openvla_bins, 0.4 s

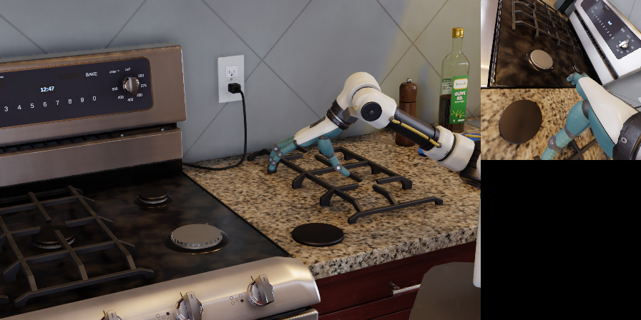R 152 34 1791, -3 95 32, -98 -8 17, 96, tips 15 -36 106, 21 130 107, 4 130 108, -13 131 104, -31 124 85. Camera 1768, -1 -95 -32

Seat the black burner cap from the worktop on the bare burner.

131 139 126 128 135 130 255 128 136 135 128 124 132 128 119 135 128 119 135 130 123 133
